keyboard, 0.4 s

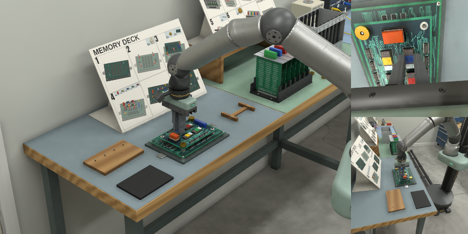R -7 954 1649, -3 100 0, -73 -2 68, 13. Base. Camera 1004, -1 48 88, 100 2 0

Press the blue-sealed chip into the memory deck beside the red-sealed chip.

> d1 f5 x13
